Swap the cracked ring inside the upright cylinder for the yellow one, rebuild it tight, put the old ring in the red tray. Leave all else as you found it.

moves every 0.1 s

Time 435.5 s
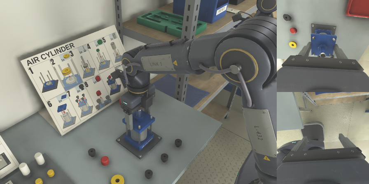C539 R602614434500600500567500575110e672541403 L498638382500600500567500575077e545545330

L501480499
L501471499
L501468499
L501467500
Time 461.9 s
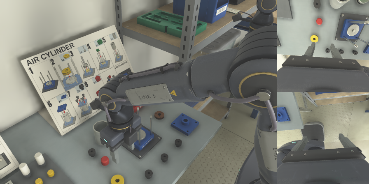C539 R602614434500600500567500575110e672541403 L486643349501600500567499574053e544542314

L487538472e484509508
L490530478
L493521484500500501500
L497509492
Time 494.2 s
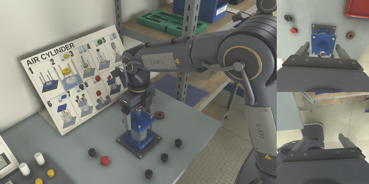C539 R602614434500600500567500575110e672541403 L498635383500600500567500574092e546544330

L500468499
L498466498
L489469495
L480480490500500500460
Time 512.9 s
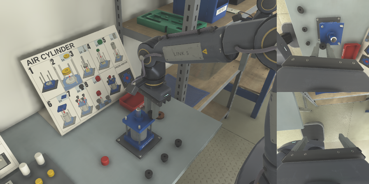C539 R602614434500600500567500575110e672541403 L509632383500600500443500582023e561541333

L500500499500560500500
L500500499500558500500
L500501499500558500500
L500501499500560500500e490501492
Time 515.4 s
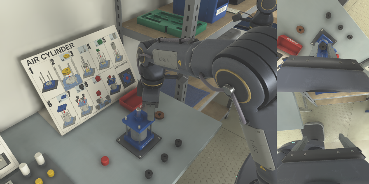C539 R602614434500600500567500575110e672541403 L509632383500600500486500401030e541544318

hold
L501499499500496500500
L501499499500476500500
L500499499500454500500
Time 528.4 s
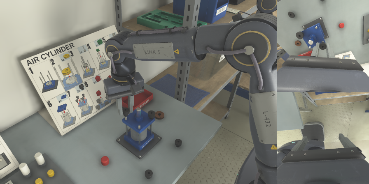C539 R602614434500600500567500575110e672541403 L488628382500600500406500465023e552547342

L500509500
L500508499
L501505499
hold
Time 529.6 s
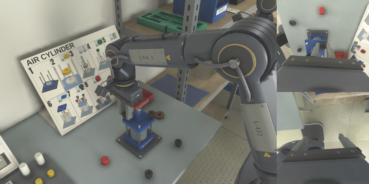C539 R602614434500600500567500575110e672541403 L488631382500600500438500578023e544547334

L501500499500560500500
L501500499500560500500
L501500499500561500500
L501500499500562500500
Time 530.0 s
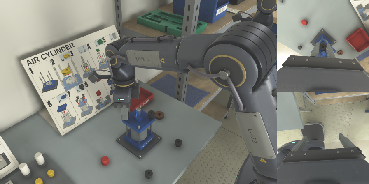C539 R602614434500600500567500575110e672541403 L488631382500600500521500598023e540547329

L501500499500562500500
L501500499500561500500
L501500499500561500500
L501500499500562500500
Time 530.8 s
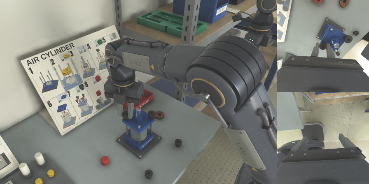C539 R602614434500600500567500575110e672541403 L488631382500600500590500457023e532550321

L501500499500561501500
L501500499500561501500
L501500499500562500500
L501500499500562500500
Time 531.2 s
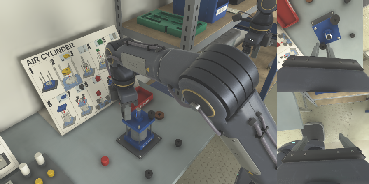C539 R602614434500600500567500575110e672541403 L488631382500600500523500403023e529552318

L501500499500557500515
L501500499500536500507
hold
L501500499500502500500
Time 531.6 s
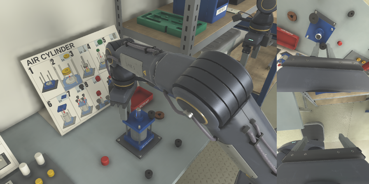C539 R602614434500600500567500575110e672541403 L488631382500600500469500405023e527553317

hold
hold
L500499500500496500500
L500499500500475500500
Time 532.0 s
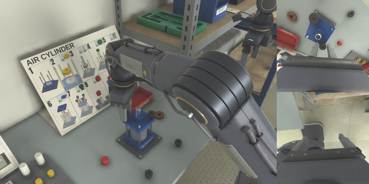C539 R602614434500600500567500575110e672541403 L488632382500600500471500404030e527553317

L501499499500452500500
L501499499501441500500e511493508
L500499499500440500500
L500499500500439500500
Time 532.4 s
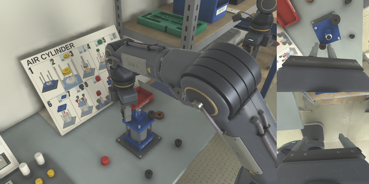C539 R602614434500600500567500575110e672541403 L488632382500600500546500411030e530551320

L501500500500439500500
L501500499500438500500
L501499499500439500500
L500499499500438500500
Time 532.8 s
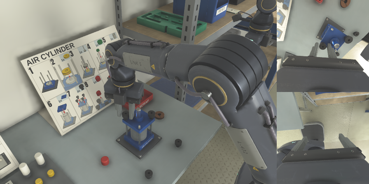C539 R602614434500600500567500575110e672541403 L488632382500600500598500481030e534549323

L501499500500439500500
L501499500500439500500
L501499499500439500500
L500500499500440500500
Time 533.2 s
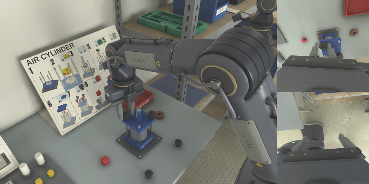C539 R602614434500600500567500575110e672541403 L488632382500600500577500564030e537548326

L500500499500438500500
L500499500501438500500
L501499500501439500500
L501499499500438500500
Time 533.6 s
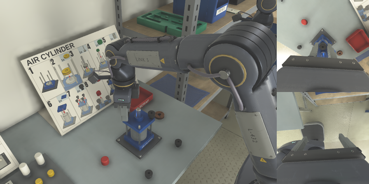C539 R602614434500600500567500575110e672541403 L488632382500600500496500600030e541547330

L501499499500439500500
L501499499500438500500
L501499499500439500500
L500499499501439500500
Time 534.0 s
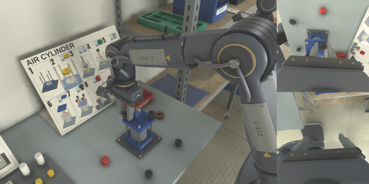C539 R602614434500600500567500575110e672541403 L488632382500600500419500559030e545547336

L500500499501439500500
L501500499500439500500e513503518
L501499500500443500470
L500499500500464500500
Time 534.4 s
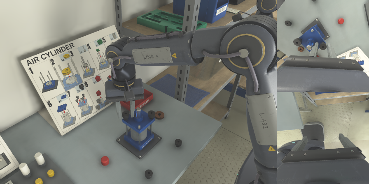C539 R602614434500600500567500575110e672541403 L488632382500600500403500477030e551547342

L500499499
L501500499500498500500
L501499499
hold
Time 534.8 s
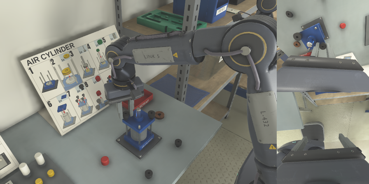C539 R602614434500600500567500575110e672541403 L488632382500600500406500465024e551548343

L501500499500504500500
L501500499500525500500
L501500499500548500500
L501500499500560500500
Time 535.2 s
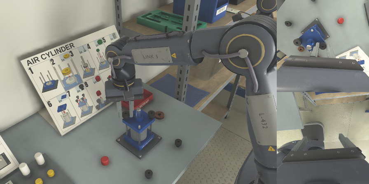C539 R602614434500600500567500575110e672541403 L488632382500600500400500499024e549547340

L501500499500562500500
L501500499500561500500
L501500499500562500500
L501500499500561500500
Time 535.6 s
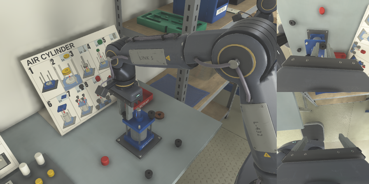C539 R602614434500600500567500575110e672541403 L488632382500600500437500578024e544547334

L501500499500561500500
L501500499500562500500
L501500499500562500500
L501500499500562500500
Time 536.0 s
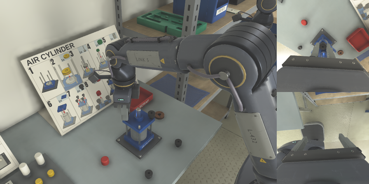C539 R602614434500600500567500575110e672541403 L488632382500600500522500598024e540547329

L501500499500561500500
L501500499500561500500
L501500499500562500500
L501500499500561500500
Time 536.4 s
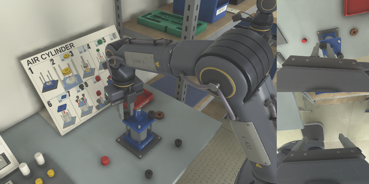C539 R602614434500600500567500575110e672541403 L488632382500600500590500545024e536548325

L501500499500562500500
L501500499500562500500
L501500499500561500500
L501500499500560501500
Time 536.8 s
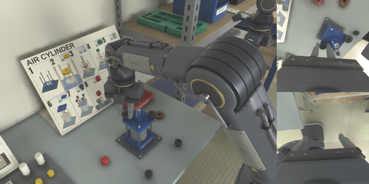C539 R602614434500600500567500575110e672541403 L488632382500600500591500457024e532550321

L501500499500561501500
L501500499500561500500
L501500499500562500500
L501500499500561500500
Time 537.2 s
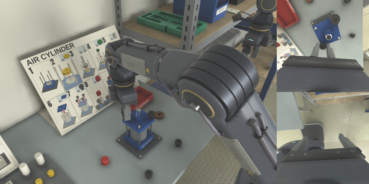C539 R602614434500600500567500575110e672541403 L488632382500600500524500403024e529552318

L501500499500558500500
L501500499500537500500
L501500499500514500500
hold
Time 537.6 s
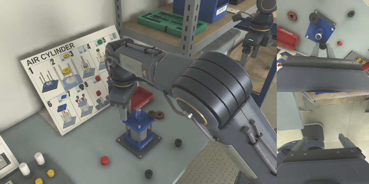C539 R602614434500600500567500575110e672541403 L488632382500600500469500405024e527553317

hold
L501500499500499500514
L501500499500499500506
hold
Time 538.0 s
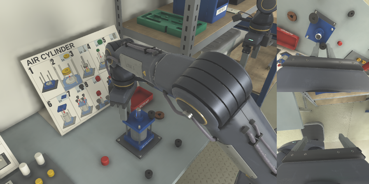C539 R602614434500600500567500575110e672541403 L488632382500600500469500405029e527553317

hold
L500499499500496500500
L500499500500475500500
L501499500500453500500
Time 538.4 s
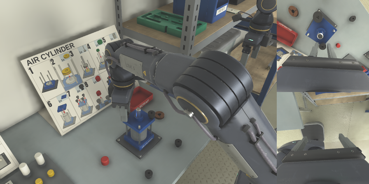C539 R602614434500600500567500575110e672541403 L488632382501600500493500400030e527553317

L501499500500441501500
L501499499500439501500
L500499499500438500500e510494509
L500499499501438500500
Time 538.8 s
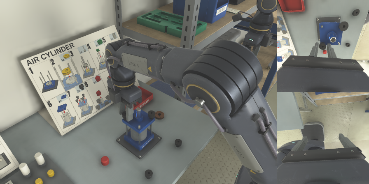C539 R602614434500600500567500575110e672541403 L488632382500600500573500432030e531551320

L501499500500439500500
L501500500500438500500
L501500500500439500500
L501499499500438500500
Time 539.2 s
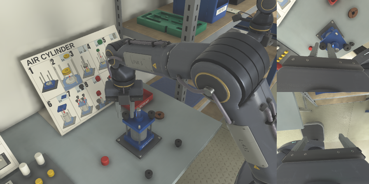C539 R602614434500600500567500575110e672541403 L488632382500600500599500514030e535549324

L501499499500439500500
L500499499500438500500
L500500499500438500500
L501499500501439500500
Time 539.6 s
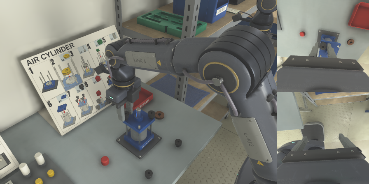C539 R602614434500600500567500575110e672541403 L488632382500600500550500587030e538548327

L501499500501438500500
L501499499500440500500
L500499499500438500500
L500499499500438500500
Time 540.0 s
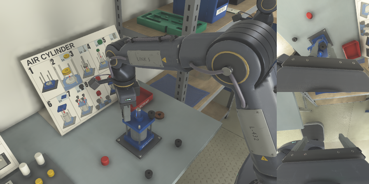C539 R602614434500600500567500575110e672541403 L488632382500600500464500593030e542547332

L500499499500438500500
L501500499500438500500
L501500499501440500500e512500516
L501499499501439500500
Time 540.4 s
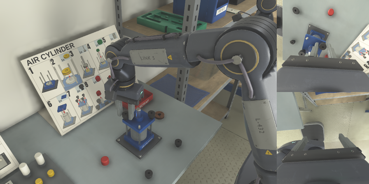C539 R602614434500600500567500575110e672541403 L488632382500600500405500531030e547547337

L501499500500438500500
L501500500500442500470
L500499499500463500500
L500499499500485500500
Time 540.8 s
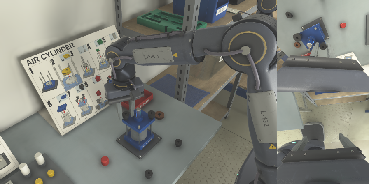C539 R602614434500600500567500575110e672541403 L488632382500600500406500465025e551547343

L500499499
L501499499500505500500
L501500499500526500500
L501500499500548500500
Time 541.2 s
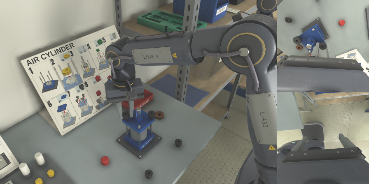C539 R602614434500600500567500575110e672541403 L488632382500600500401500489024e550547342

L501500499500559500500
L501500499500560500500
L501500499500561500500
L501500499500561500500
